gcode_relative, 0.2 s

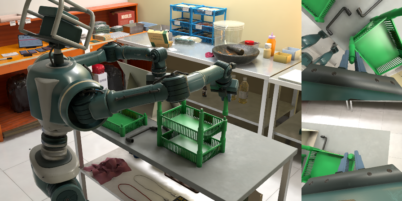R 691 -219 1126, 48 33 -81, 59 -80 2, 18. L 465 -18 1101, 0 -1 -100, 77 -64 1, 18. Base. Camera -287 -1273 1726, 45 80 -40, 87 -50 -1

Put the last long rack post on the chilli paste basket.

T1 G91 G1 X0.0 Y0.0 Z0.0 A0.0 B0.0 C0.0 S0.0
T2 G91 G1 X-0.1 Y0.0 Z-4.4 A0.0 B0.0 C0.0 S0.0
